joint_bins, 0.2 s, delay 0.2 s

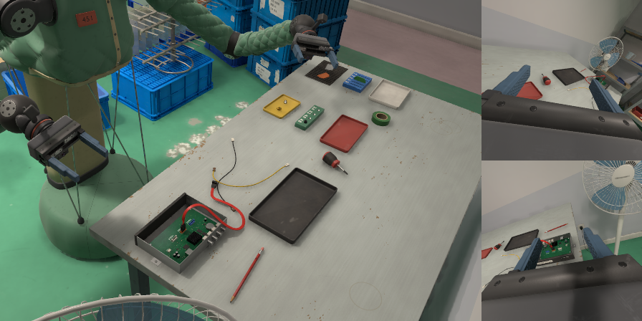R joints -12 72 14 135 27 -41 -121, 680 -450 216, 97 14 -22, 11 -99 -13, 77. L joints 19 45 -2 116 -95 43 -14, 789 339 212, 73 -68 -7, -67 -73 18, 110. Torso joints 584. Camera 1372 -879 904, -43 63 -65, 78 62 8

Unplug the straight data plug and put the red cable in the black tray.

162 124 95 125 133 114 121 148 128 128 128 128 127 128 128 255 128
